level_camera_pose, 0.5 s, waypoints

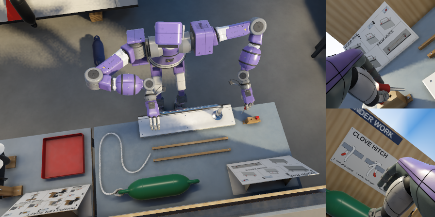R -74 1329 431, 8 82 -57, 12 -57 -81, 48, tips 15 15 124, 21 78 125, 4 78 125, -13 79 121. L 494 1543 614, 21 94 -27, -15 31 94, 4, tips 15 -34 124, 16 -61 125, 7 -45 63, -10 -43 55. Base. Camera 1689, -3 93 37, 100 3 0
R481832358508582443512443419048t500500500i500500500m500500500r500500500 L623886403521594473485531594004t500500500i500500500m500500500r500500500 B500500500

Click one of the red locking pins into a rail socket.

L607894415501588452438538568000t501489496i502512496
